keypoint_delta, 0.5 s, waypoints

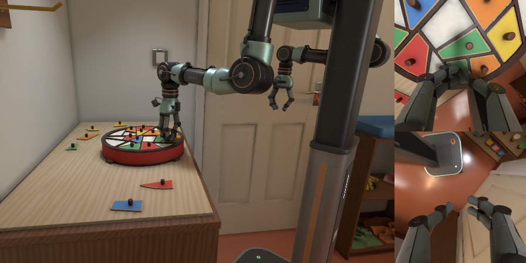R 389 222 1173, 0 100 0, -73 0 69, 25, tips 0 -22 146, 12 21 146, -12 21 146. L -91 299 921, 0 100 0, 56 0 83, 3, tips 0 11 145, 12 -10 147, -12 -7 145. Base. Camera 382, 1 29 96, 100 -3 0

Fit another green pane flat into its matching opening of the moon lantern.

R500500500497500503503500497t500500500i500500501m500500501 L500497500504500506497500495t500504499i500496500m500496500 B500500500
